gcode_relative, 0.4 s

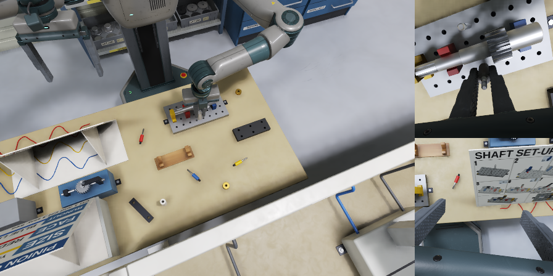R 427 -296 352, 24 -6 -97, -23 -97 0, 128. L 538 54 57, 0 0 -100, 20 98 0, 19. Camera 960 -148 942, -32 20 -93, 40 92 6

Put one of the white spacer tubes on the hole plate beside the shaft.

T2 G91 G1 X0.4 Y0.0 Z0.1 A0.0 B0.0 C0.0 S34.5
